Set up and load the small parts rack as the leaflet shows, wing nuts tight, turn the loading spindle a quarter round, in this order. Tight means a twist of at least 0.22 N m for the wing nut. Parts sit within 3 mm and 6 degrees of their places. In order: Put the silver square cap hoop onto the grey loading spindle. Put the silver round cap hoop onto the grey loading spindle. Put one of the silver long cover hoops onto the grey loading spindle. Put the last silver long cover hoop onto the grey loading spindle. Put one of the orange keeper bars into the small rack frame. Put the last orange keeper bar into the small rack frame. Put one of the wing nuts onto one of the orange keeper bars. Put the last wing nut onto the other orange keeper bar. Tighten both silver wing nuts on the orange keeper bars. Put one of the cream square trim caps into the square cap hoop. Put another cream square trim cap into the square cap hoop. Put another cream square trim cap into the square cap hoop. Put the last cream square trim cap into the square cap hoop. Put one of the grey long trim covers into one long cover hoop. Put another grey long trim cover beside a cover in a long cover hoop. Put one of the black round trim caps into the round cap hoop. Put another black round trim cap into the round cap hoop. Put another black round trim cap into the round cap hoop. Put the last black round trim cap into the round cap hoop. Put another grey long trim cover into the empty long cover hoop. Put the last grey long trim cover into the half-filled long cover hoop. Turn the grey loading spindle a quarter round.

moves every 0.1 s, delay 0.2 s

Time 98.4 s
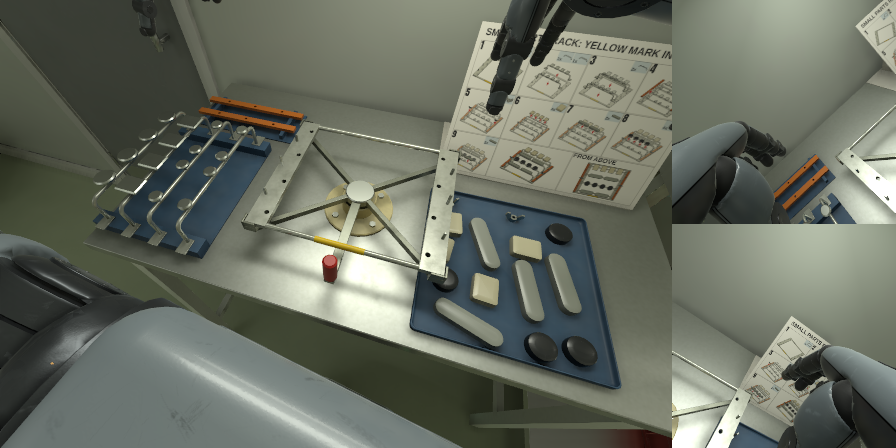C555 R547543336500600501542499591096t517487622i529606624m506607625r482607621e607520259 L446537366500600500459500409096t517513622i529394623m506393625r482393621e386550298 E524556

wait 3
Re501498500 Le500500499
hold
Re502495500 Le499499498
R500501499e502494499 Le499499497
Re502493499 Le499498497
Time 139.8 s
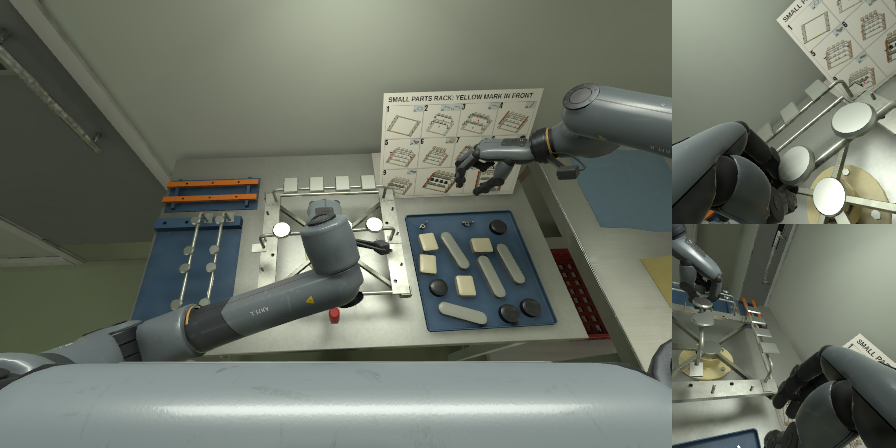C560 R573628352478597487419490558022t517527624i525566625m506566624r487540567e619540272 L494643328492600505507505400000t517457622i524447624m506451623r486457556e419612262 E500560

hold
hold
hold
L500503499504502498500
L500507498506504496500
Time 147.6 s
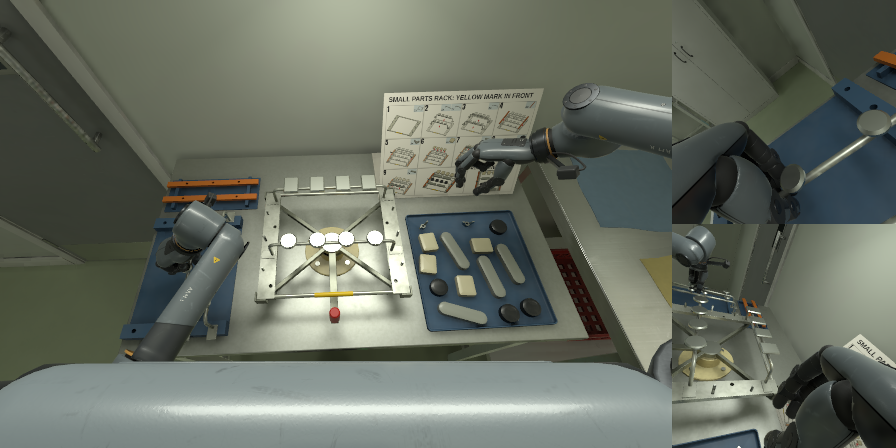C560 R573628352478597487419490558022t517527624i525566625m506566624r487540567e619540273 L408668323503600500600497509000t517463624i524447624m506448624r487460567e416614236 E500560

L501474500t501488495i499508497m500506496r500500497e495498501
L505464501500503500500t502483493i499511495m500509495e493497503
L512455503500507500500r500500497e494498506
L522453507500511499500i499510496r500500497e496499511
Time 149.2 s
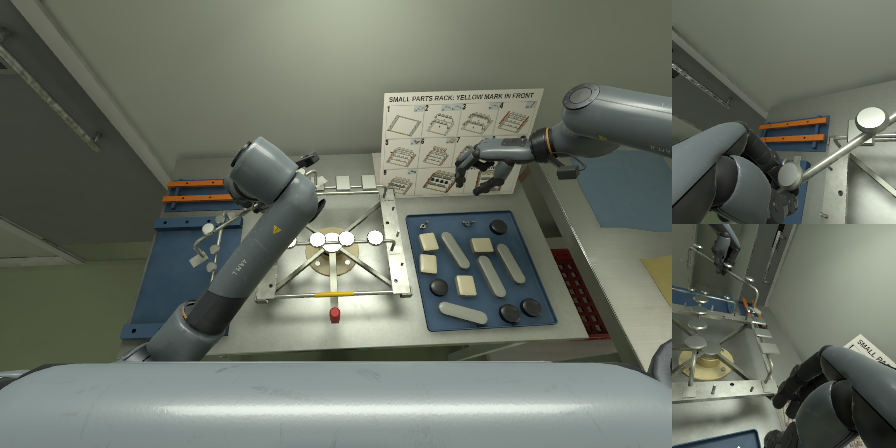C560 R573627352478597487419490558022t517527624i525566625m506566624r487540567e619540273 L460628338501600493565494425000t517459622i524449624m506451623r487458557e430617255 E500560

L552517515499527499500e501493523
L547521513499524499500e496491525
L536525510499518499500e497493517
L524525507500512499500
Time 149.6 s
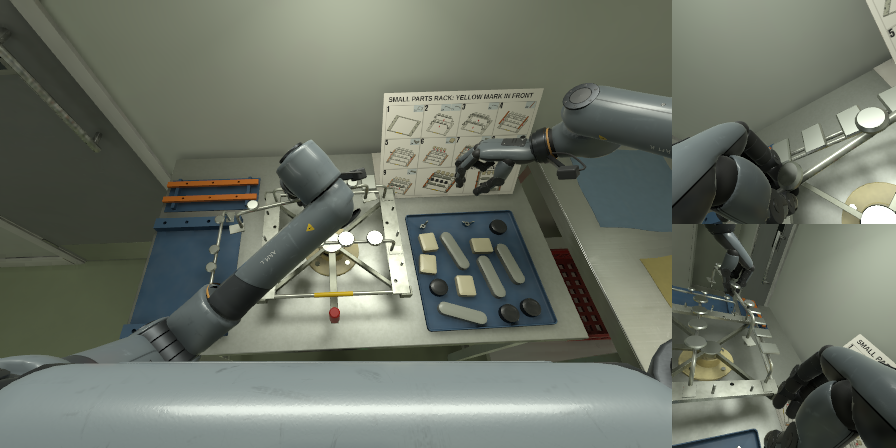C560 R573628352478597487419490558022t517527624i525566625m506566624r487540567e619540273 L483633345497600491530492405000t517459622i524449624m506451623r486457556e433614265 E500560

L512521503500506499500
L503514501
L500507500
hold
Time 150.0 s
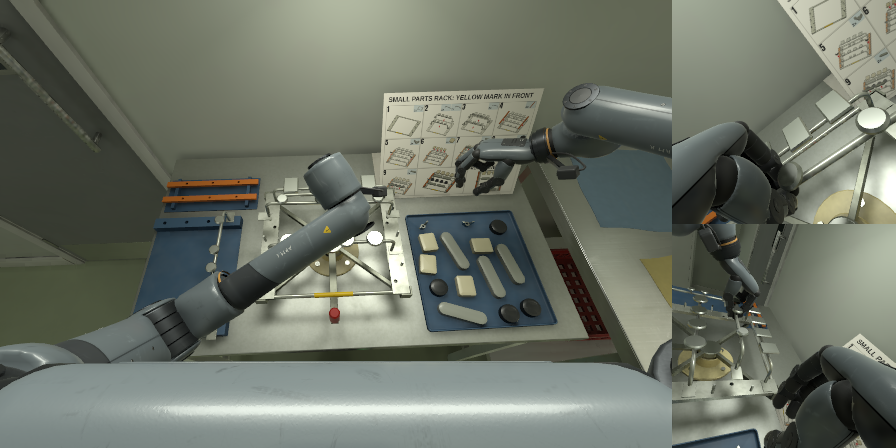C560 R573628352478597487419490558022t517527624i525566625m506566624r487540567e619540272 L494643348495599491511491401000t517459622i524449624m506451623r486457556e433612269 E500560

hold
hold
L499504499502500498500
L499507499504500496500
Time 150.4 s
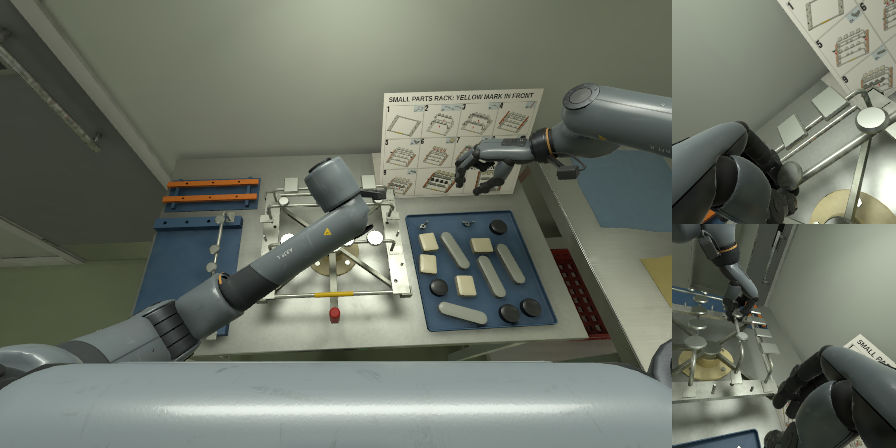C560 R573628352478597487419490558022t517527624i525566625m506566624r487540567e619540273 L494645348495599491511491401000t517459622i524449624m506451623r486457556e433613269 E500560

L499509499
L499508499
hold
hold
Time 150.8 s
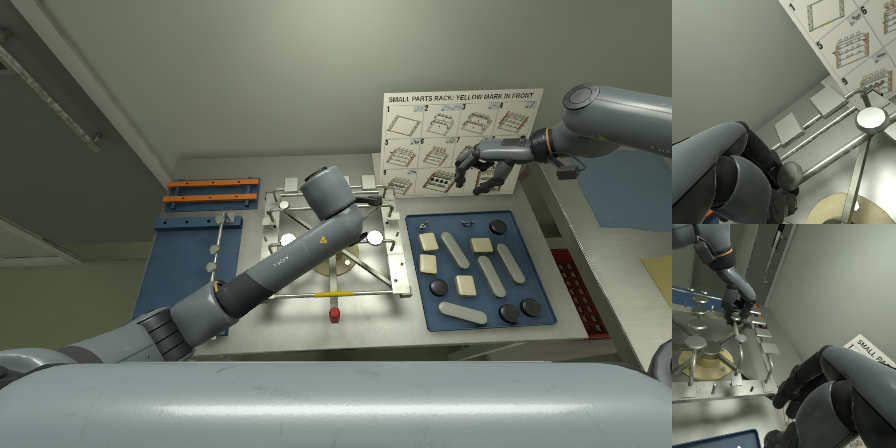C560 R573628352478597487419490558022t517527624i525566625m506566624r487540567e619540273 L494648348499600494511494401000t517459622i524449624m506451623r486457556e431613267 E500560

hold
hold
L499501500500501500500
L499504500
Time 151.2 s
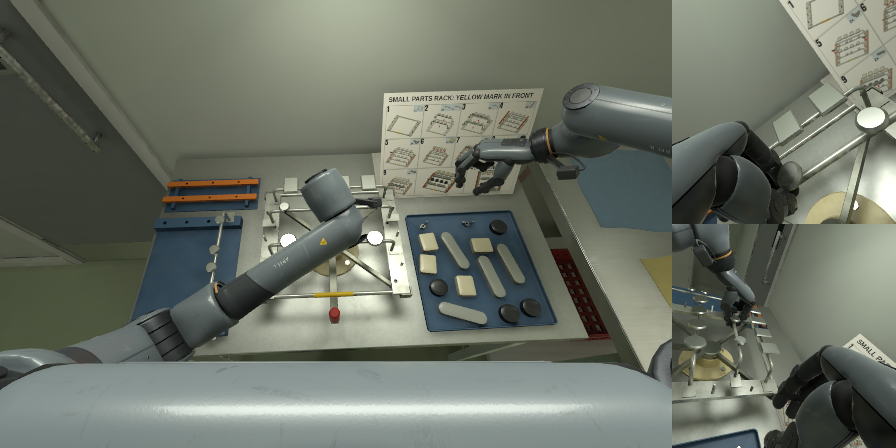C560 R573628352478597487419490558022t517527624i525566625m506566624r487540567e619540272 L494649348499600494511494401000t517459622i524449624m506451623r486457556e431614266 E500560

L499506500
L500506500
L500507500
L500508500
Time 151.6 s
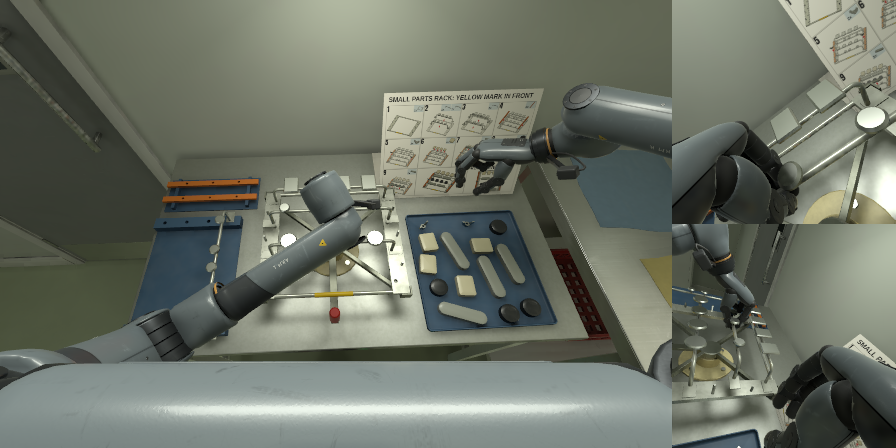C560 R573628352478597487419490558022t517527624i525566625m506566624r487540567e619540273 L494651348499600494510494401000t517459622i524449624m506451623r486457556e430614266 E500560

L500508499
L500507499
hold
hold
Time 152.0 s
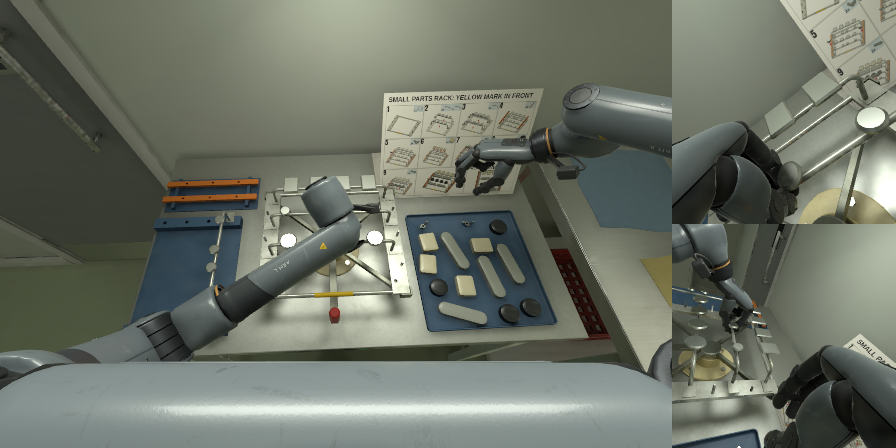C560 R573628352478597487419490558022t517527624i525566625m506566624r487540567e619540273 L494655348499600494510494401000t517459622i524449624m506451623r486457556e430614265 E500560

hold
Lt502489496i499506497m500504498
Lt501496499i500502499m500501499
Lt500501500i500499500m500499500
Lt500501500i500499500m500499500
Lt500502500i500498500m500498500
L500499500t500502500i500498500m500497500
L500495500t500506500i501493500m500492500r500501502
